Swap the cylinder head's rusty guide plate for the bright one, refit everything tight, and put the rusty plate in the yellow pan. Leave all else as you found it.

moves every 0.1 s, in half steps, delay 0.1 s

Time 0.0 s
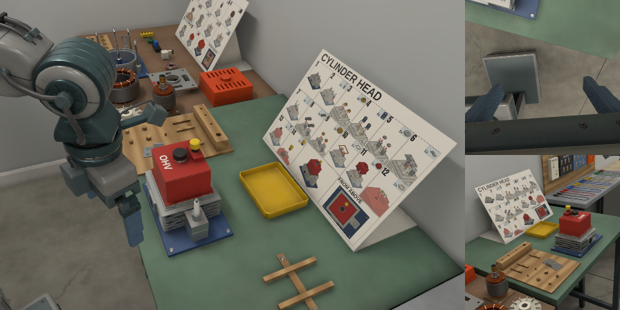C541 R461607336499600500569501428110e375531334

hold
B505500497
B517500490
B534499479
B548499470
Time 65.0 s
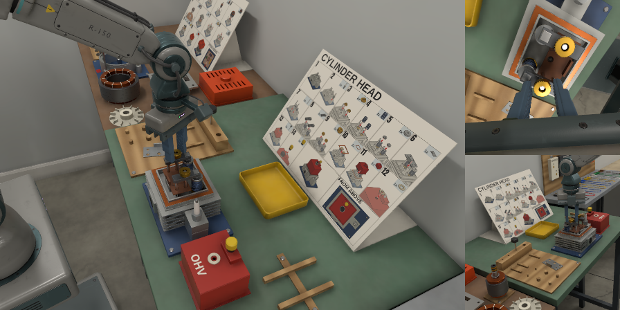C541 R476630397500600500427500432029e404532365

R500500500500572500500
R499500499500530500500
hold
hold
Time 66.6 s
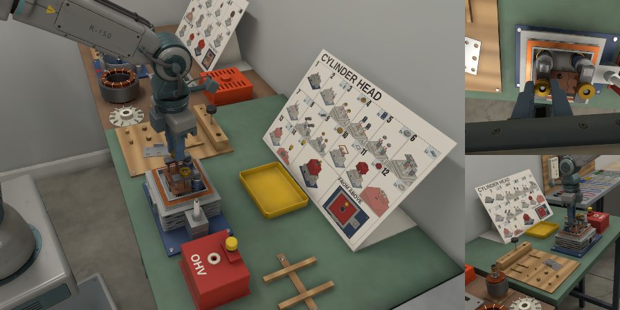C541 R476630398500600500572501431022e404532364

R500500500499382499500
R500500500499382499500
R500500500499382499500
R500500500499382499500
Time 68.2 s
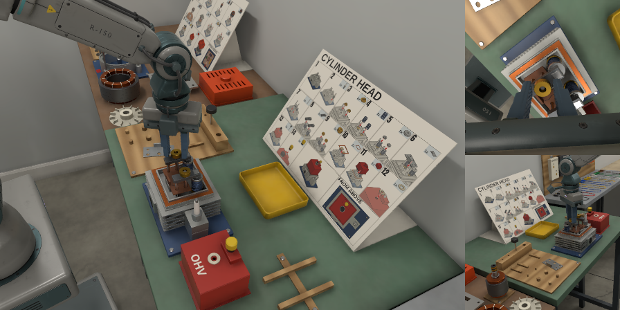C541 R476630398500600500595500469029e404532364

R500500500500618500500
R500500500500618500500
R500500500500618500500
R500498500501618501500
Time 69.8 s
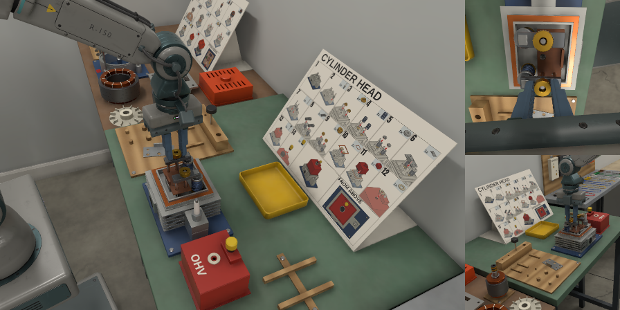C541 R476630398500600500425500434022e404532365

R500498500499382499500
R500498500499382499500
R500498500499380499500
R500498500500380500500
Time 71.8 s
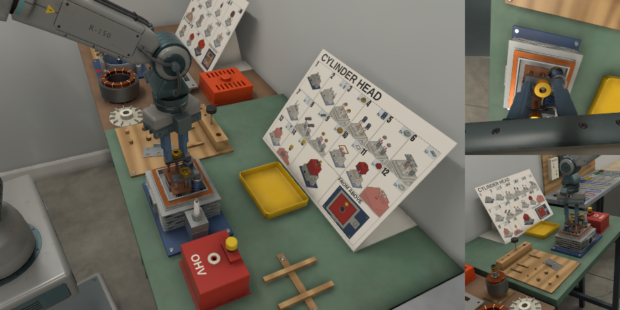C541 R476630398500600500587500549029e404532364

R500500500503618500500
R500500500503618500500
R500500500500618500500
R500500500500618500500
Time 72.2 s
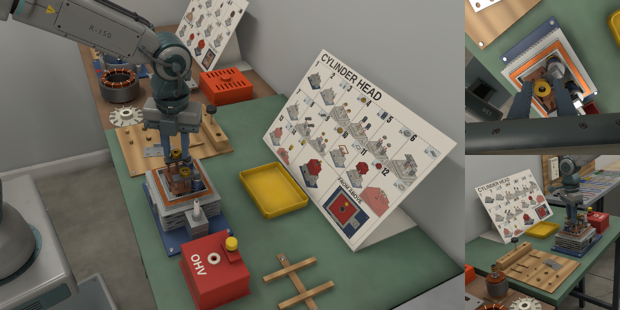C541 R476630398500600500595500469029e404532364

R500500500501618501500
R500500500501620501500
R500500500500620500500
R500500500500618500500
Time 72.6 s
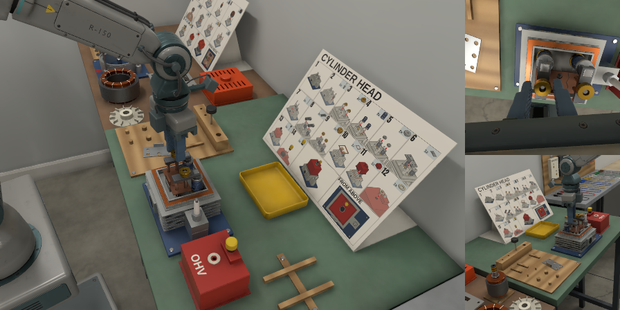C541 R476630397500600500541500409029e404532365

R500498500501618499500
R500498500503618500500
R500500500501618501500
R500500500501618501500
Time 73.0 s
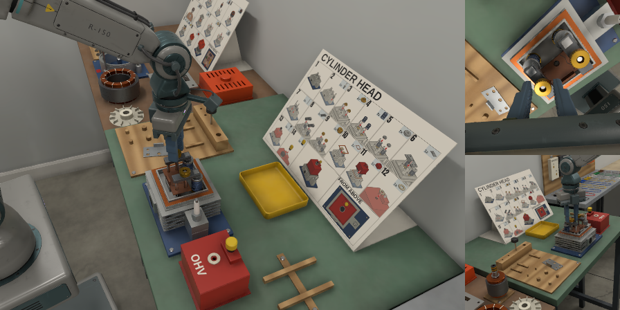C541 R476630398500600500460500408029e404532365

R500500500500618500500
R500500500500610500500
R500500500500572500500
R500500500500530500500
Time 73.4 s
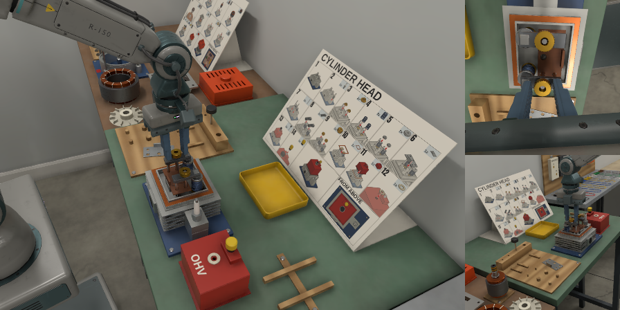C541 R476630398500600500407500463029e404532365

hold
hold
R500500500500454500480
R500500500500408500500
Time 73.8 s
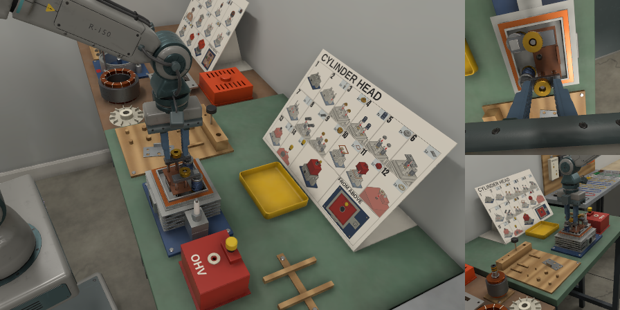C541 R476630398500600500406500466029e404532365

R500500500500384500500
R500500500500382500500
R500500500499382499500
R500500500499382499500
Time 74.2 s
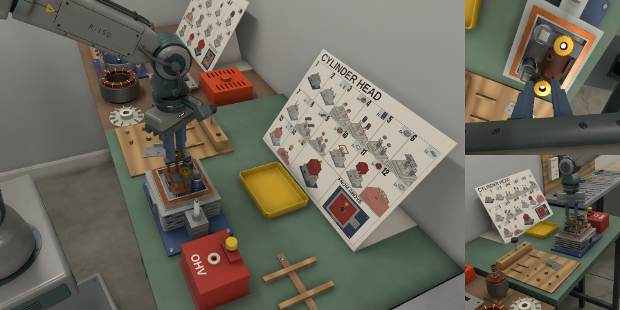C541 R476630398500600500458500409022e404532365

R500500500499380499500
R500500500500380500500
R501500501499382499500
R501500501499382499500
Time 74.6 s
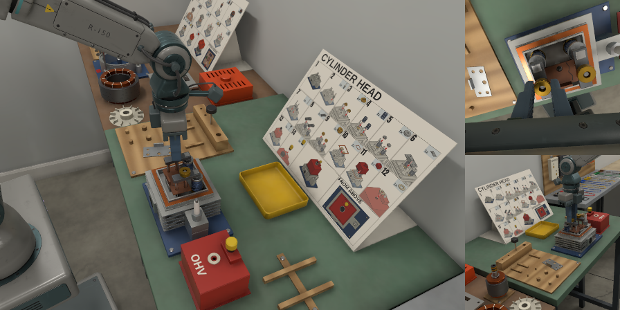C541 R476630397500600501539501408022e404532364

R501500501499382499500
R501500501499382499500
R501500501499382499500
R501500501499380499500
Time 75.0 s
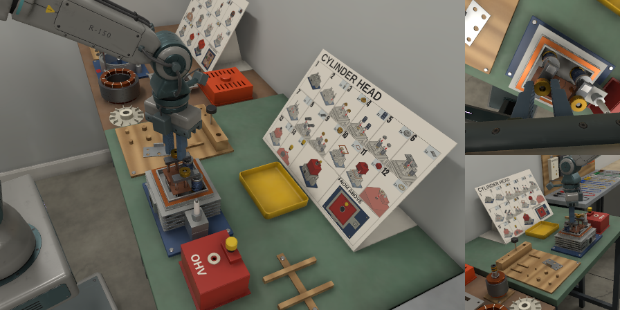C541 R476629397499600501594501466022e404532364

R501500501499380499500
R500500500499382499500
R499500501499382499500
R499500501500390497500
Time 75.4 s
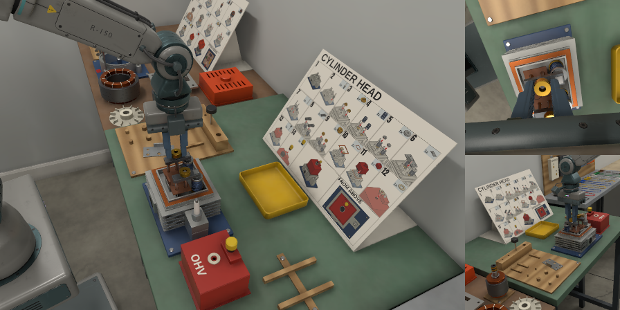C541 R476629397499600500589501546022e405532364

R499500501500426497500
R499500501500476500510
R499500501500540500507
R500500500501590499500
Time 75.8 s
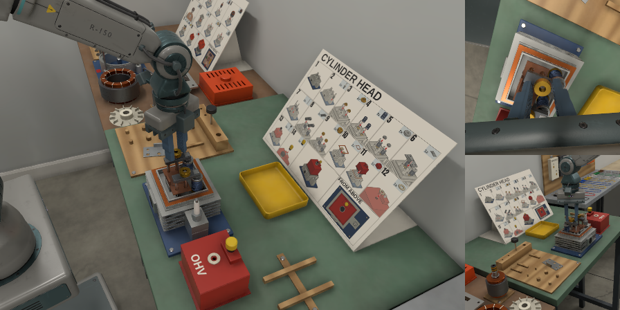C541 R476629398499600500564501577032e405532363

R500500500501614499500
R500500500501618499500
R501500501501618501500
R501500499501618501500
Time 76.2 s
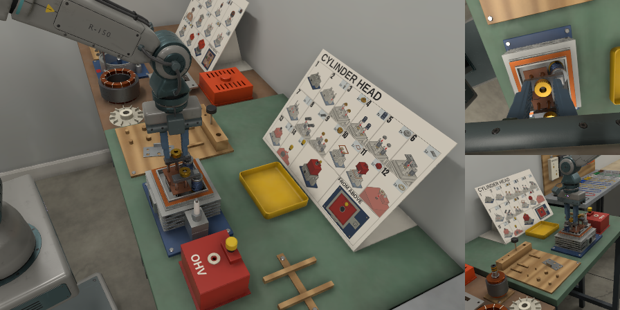C541 R476630398500600500600500510029e404532364

R501500499501618501500
R500500500500618500500
R500500500500620500500
R500500500500620500500
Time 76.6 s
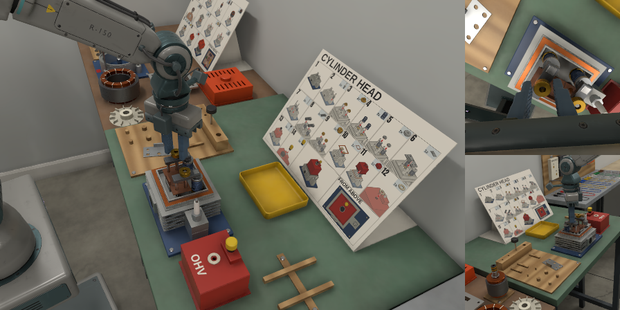C541 R476629398500600500575500433029e404532364

R499500499501618501500
R499500501501618501500
R500500500500618500500
R500500500500618500500
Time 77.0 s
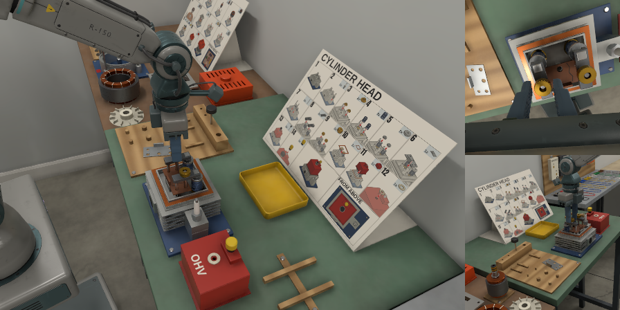C541 R476630398500600500501500400029e404532365

R500500500501618499500
R500500500501618499500
R500500500500618500500
R501500499501612501500
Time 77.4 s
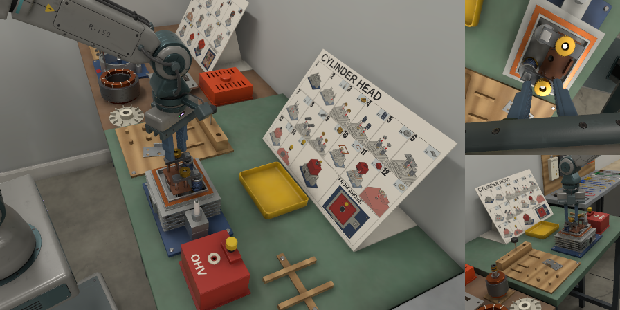C541 R476630398500600500427500432029e403532365

R500500500501572501500
R500500500500522500480
R500500500500460500500
R500500500500412500500
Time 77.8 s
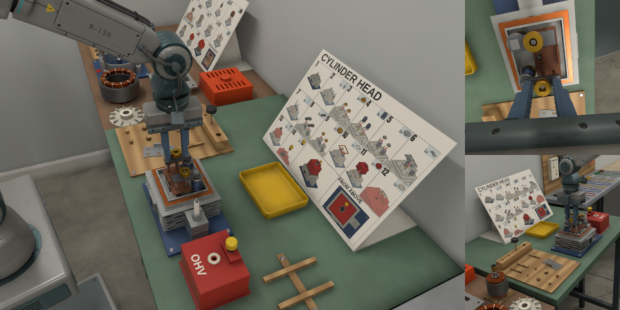C541 R476630398500600500407500464022e404532365

R500500500499386499500
R500500500499382499500
R500500500500382500500
R500500500500382500500
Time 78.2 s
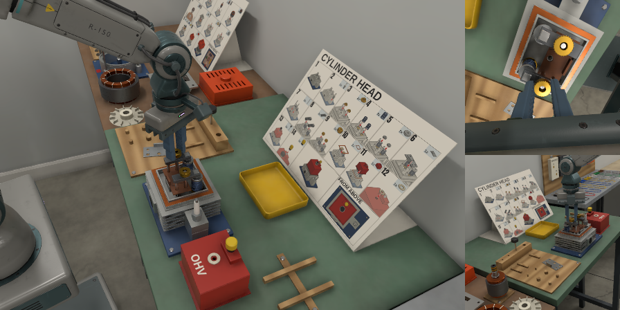C541 R476630398500600500458500409022e404532365

R500500500499380499500
R500500500499380499500
R500500500499382499500
R500500500499382499500
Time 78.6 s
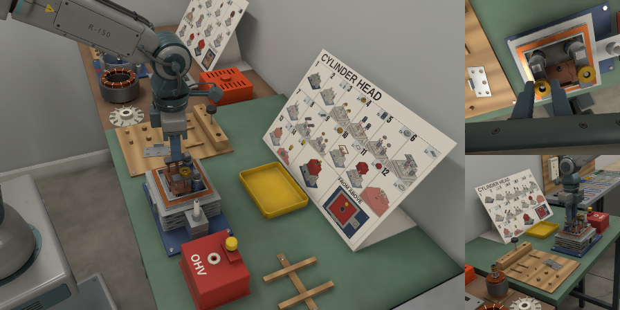C541 R476629397500600501539500408022e404532364

R500500500499382499500
R500500500499380499500
R500500500499382499500
R500500500499382499500
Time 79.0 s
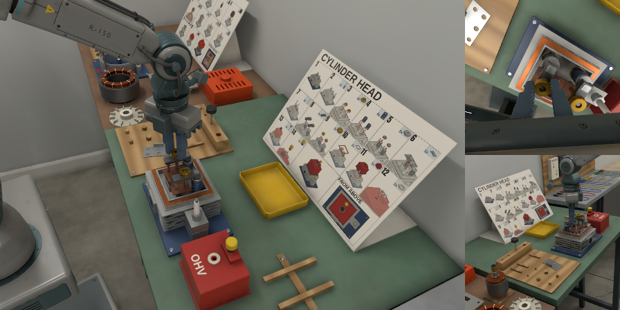C541 R476629397500600501594501466022e404532364

R500500500499382499500
R500500500497380497500
R500500500499382499500
R499500501499390499500
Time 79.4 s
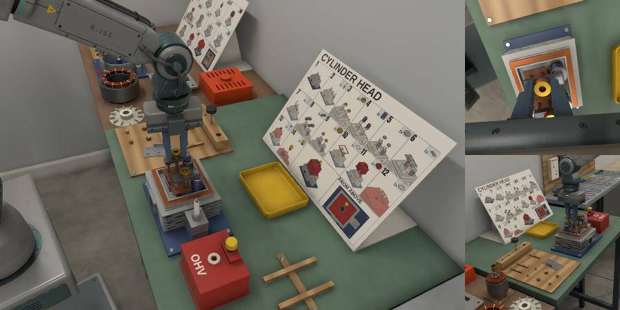C541 R476629397500600500588500547022e404532363

R499500501500428500500
R499500501500476500510
R499500501501540499507
R500500500501588499500
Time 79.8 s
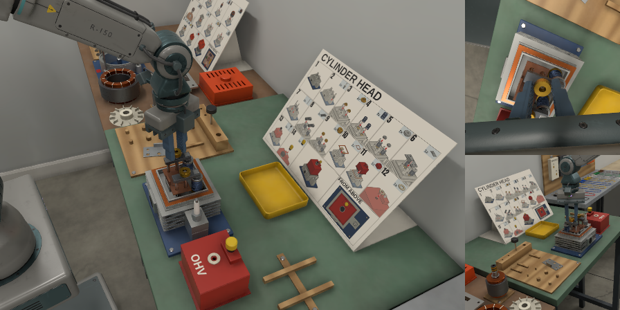C541 R476629398500600500564500577032e404532363

R501500499500614500500
R501500499501618501500
R500500500501618501500
R500500500500620500500
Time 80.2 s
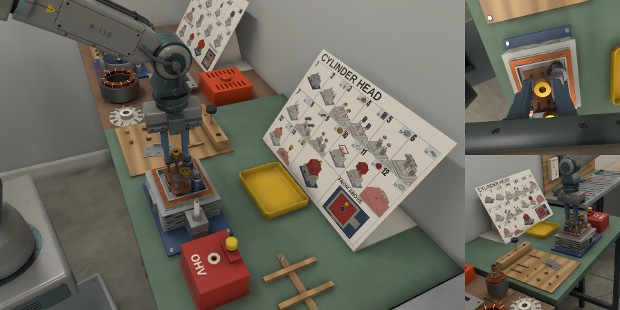C541 R476629398500600500600500510029e404532364

R501500501500620500500
R500500500500618500500
R499498499503618500500
R500500500503618500500
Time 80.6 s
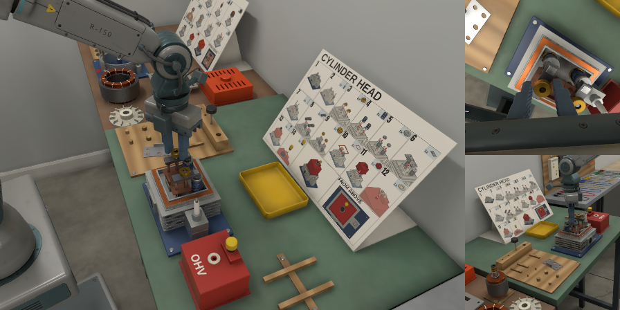C541 R476629398500600500574500433029e404532364

R500500500500618500500
R500500500500618500500
R500500500500618500500
R500500500501618501500
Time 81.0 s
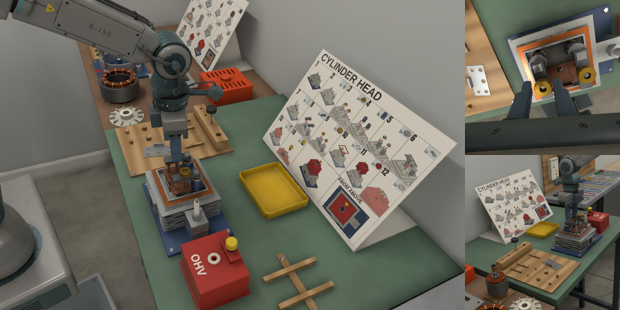C541 R476629398500600500501500400029e404532365

R500500500501618501500
R500500500501618499500
R500500500501618499500
R500500500500612500500
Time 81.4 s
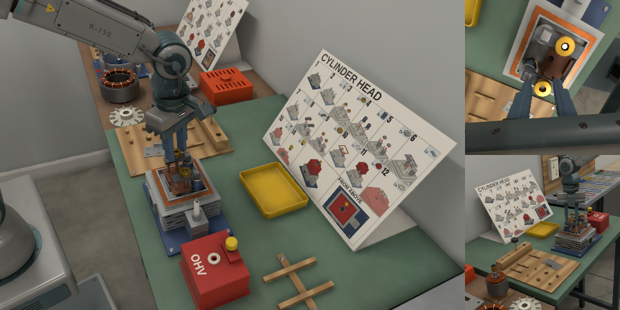C541 R476629398500600500427500432029e403532365

R500500500501574501500
hold
hold
hold
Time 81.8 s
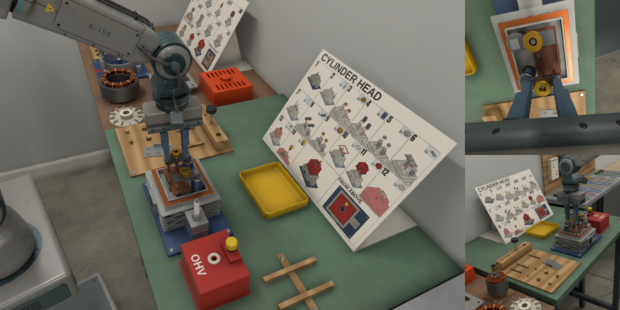C541 R476629398500600500405500468029e403532365

R500500500499454499480
R500500500499408499500
R500500500499384499500
R500500500499382501500
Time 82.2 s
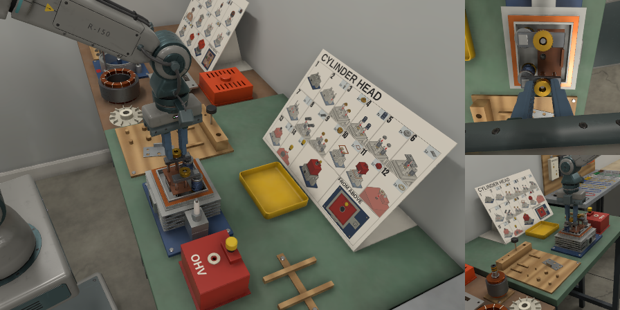C541 R476629398500600500425500434022e403532365

R500500500499380501500
R501500501499380499500
R501500501499382499500
R501500501499382499500
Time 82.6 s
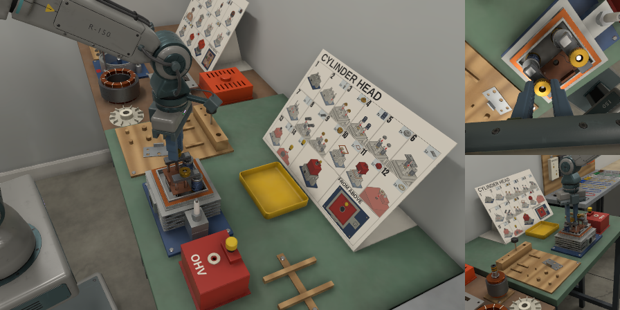C541 R476629398500600500499500400022e404532364

R501500501499382499500
R501500501499382499500
R501500501499382499500
R501500501499380499500
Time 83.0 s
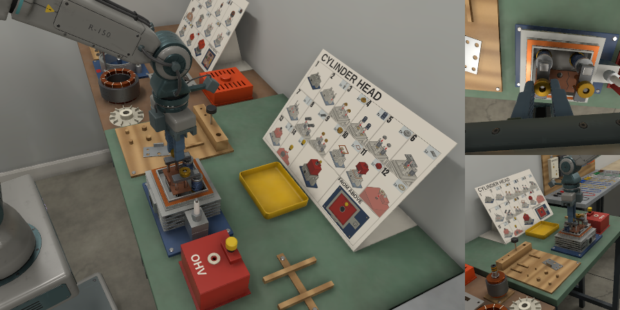C541 R476629397500600501572501431022e404532364

R501500501499380499500
R501500501497382497500
R501500501497382497500
R500500503499382499500
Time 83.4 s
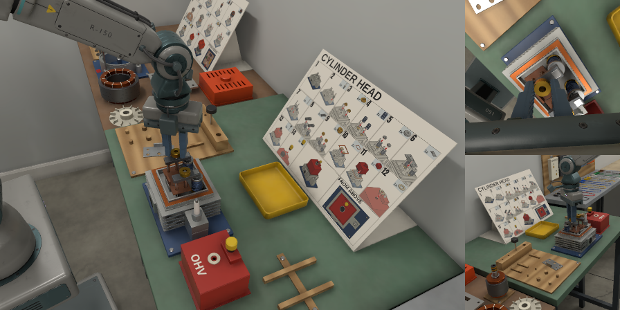C541 R476629397500600500600500507022e404532364

R499500501500382500500
R499498501500388500500
R499496501500426500500
R500494500
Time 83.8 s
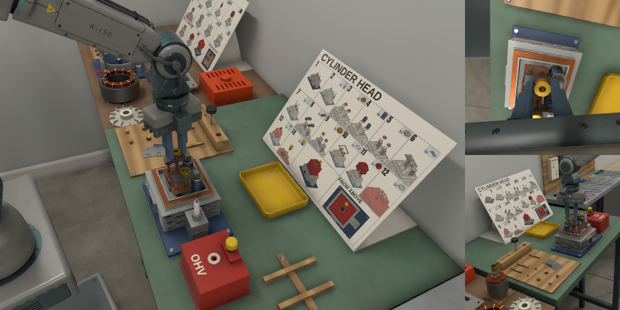C541 R476629398500600500565500576022e404532363

hold
hold
R500500500
hold
R500496500
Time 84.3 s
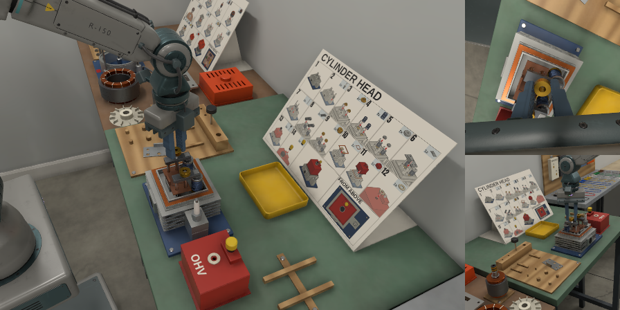C541 R476629398500600500561500579022e404532363

R500484500
R497470503
R485474511500510500500
R475490520500520500500
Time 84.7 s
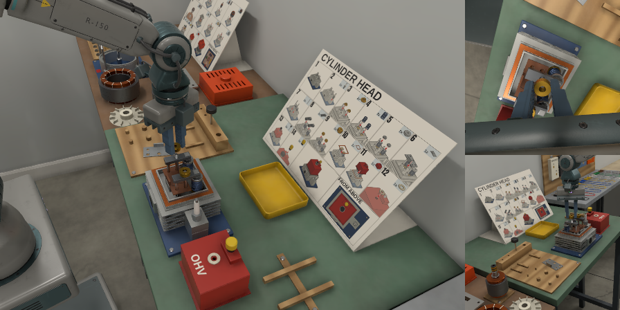C541 R475624398500600500563500578022e402531362

R464520531500528500500
R458540537500534500500
R455550539501536501500
R455552537501536501500
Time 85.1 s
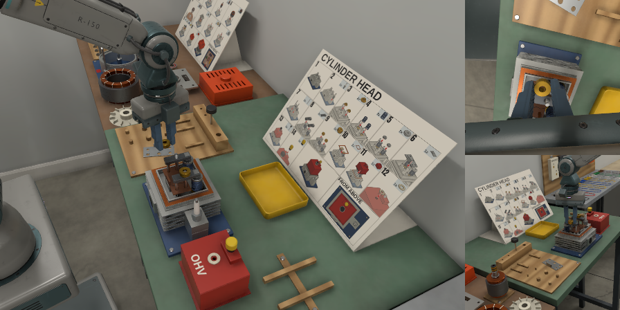C541 R467631405500600500579500562022e401531363

R455552537500536500500
R455552539501536499500
R455550539501536499500
R455550537501536501500
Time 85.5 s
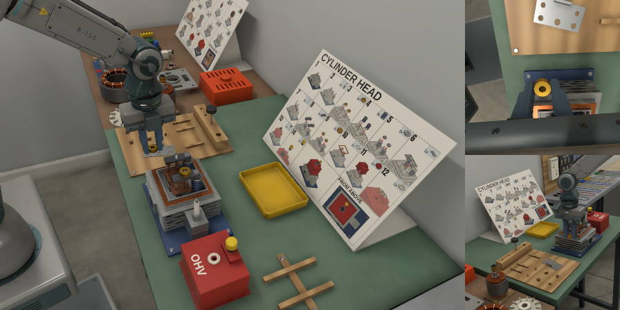C541 R457641413501600500592500540022e402532367

R455554537501536501500
R459558535500532500500
R474560525500522500500
R488560511
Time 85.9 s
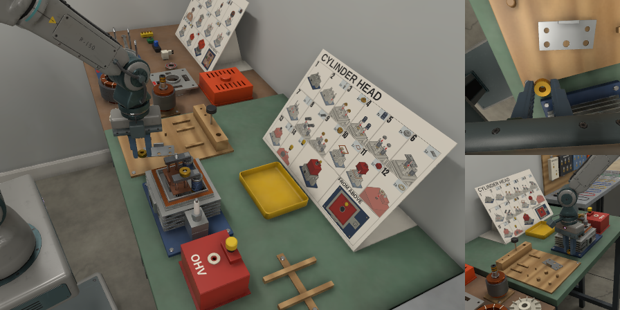C541 R450653420500600500598500519022e406533372

R499550501
R500534497
R500516500
hold
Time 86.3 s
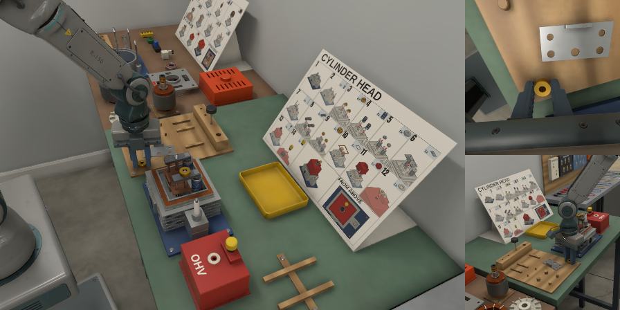C541 R449660420500600500598500518022e411535376

R500504500
hold
R500500500
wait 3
R500500500500500500510
hold
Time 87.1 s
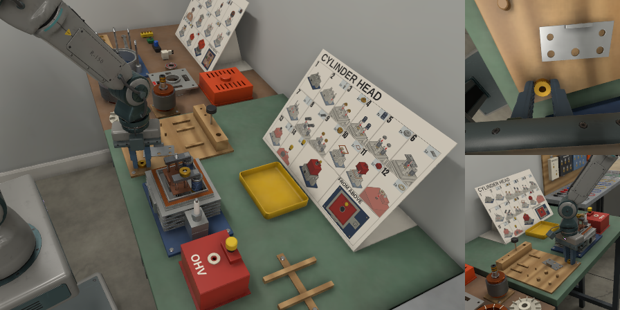C541 R449660420500600500598500518028e411535376

hold
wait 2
R500488500
R501470499
R507446493500506500500
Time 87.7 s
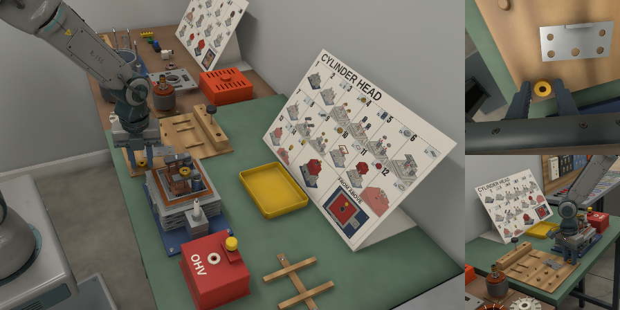C541 R449659420500600500598500518032e409534375

R516426482500514500500
R529418467500524500500
R540420455500532500500
R547424448500536500500
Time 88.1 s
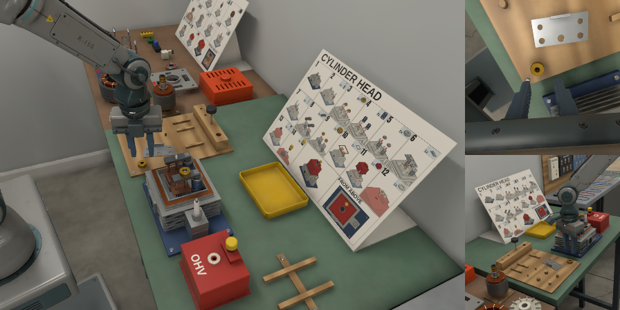C541 R453644415500600500600500507032e401531367

R549426446500538500500
R549432446500538500500
R549444446500538500500
R549460446500538500500
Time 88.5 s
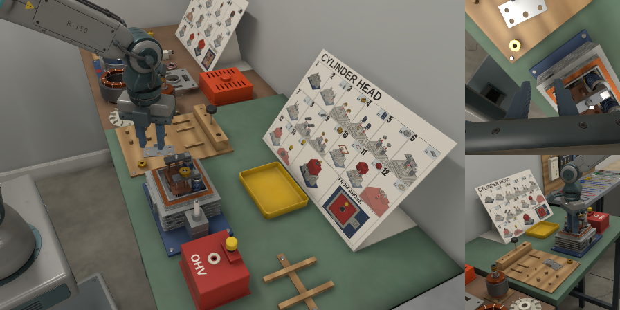C541 R463629405500600500598500480032e397530362

R547472445500538500500
R547478448500538500500
R549482446499538501500
R549482446500538500500
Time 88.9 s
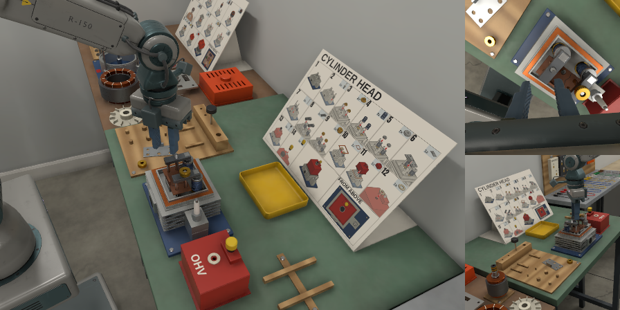C541 R473623394500600501589500455032e399531361

R547486448500538500500
R535508462499528499500
R522538477499516499500
R510550490500506500500
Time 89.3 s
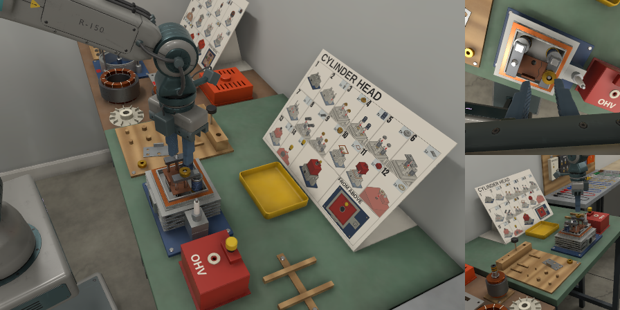C541 R481623385500600500577500436032e403531361

R503542497
R500524500500500500500
R499510501
hold
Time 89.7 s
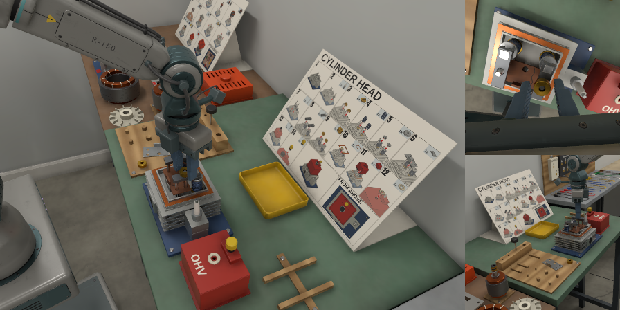C541 R482631384500600500575500434032e406532362

R500500500500500500477
hold
hold
hold
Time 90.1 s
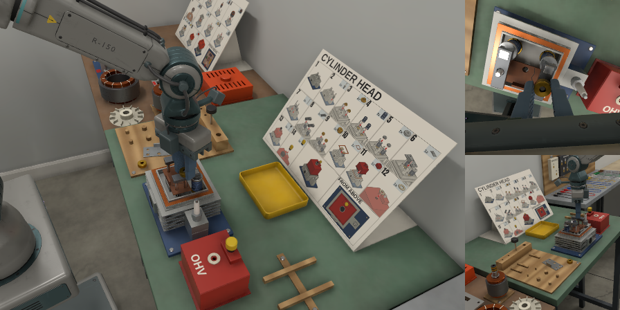C541 R482631384500600500575500434022e406532362

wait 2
R500500500500454500500
R500500500499410499500
R500498500499386499500
R500498500499384499500
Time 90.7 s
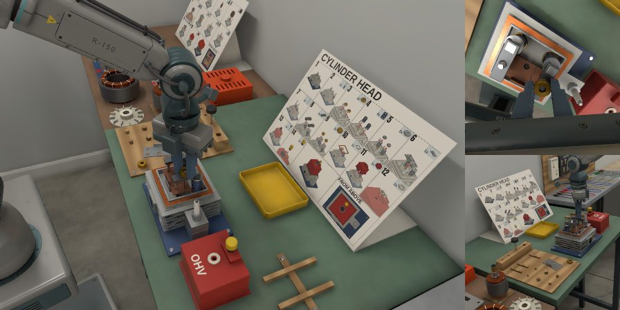C541 R482631384500600500595500468022e406532362

R500500500499384499500
R500500500499384499500
R500500500499384499500
R500500500499390499500
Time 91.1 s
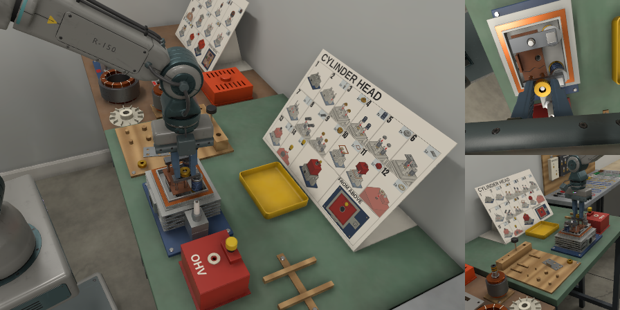C541 R482631384500600500588500547022e407532361

R500500500499428499500
R500500500499478499510
R500500500500538500507
R500500500500584500500
